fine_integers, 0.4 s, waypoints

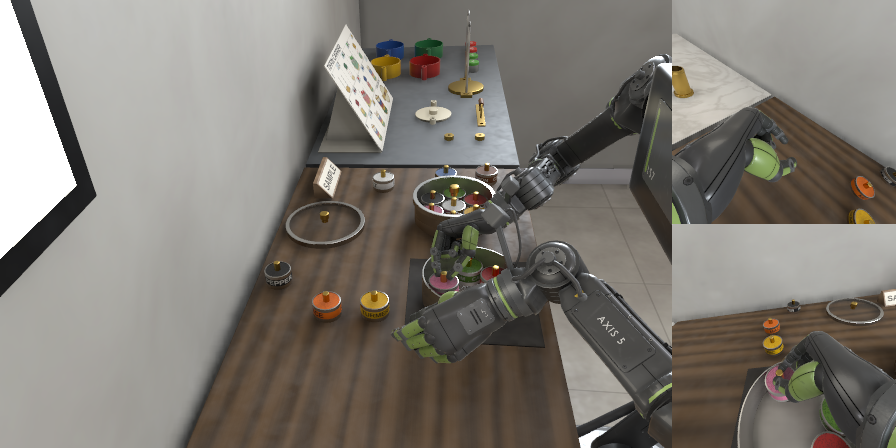R 431 -21 82, 28 63 -72, 93 -37 4, 1, tips 16 35 123, 16 58 125, 7 45 63, -10 43 56, -22 42 51. L 491 240 186, 61 -46 -64, -61 -79 -1, 13, tips 15 -27 124, 15 -66 125, 7 -44 74, -10 -40 66, -21 -39 60. Base. Camera 466 875 778, 15 -83 -54, -99 -13 -7
43126,-2131,8196,-21429,-14783,-8940,122,1620,3523,12346,1614,5796,12493,660,4495,6300,-1022,4273,5620,-2188,4211,5113,49128,24021,18592,24875,-8507,11668,1321,1501,-2699,12446,1536,-6646,12541,659,-4395,7444,-978,-4048,6584,-2149,-3875,5975,0,0,0

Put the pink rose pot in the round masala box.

43093,-2109,5734,-21431,-14779,-8958,23,1796,4632,11962,1783,4714,12103,657,4501,6298,-1056,4226,5575,-2135,4124,5111,49120,24008,18604,24880,-8516,11670,1338,1514,-2675,12450,1527,-6625,12542,657,-4389,7448,-980,-4052,6585,-2128,-3868,5977,0,-19,0
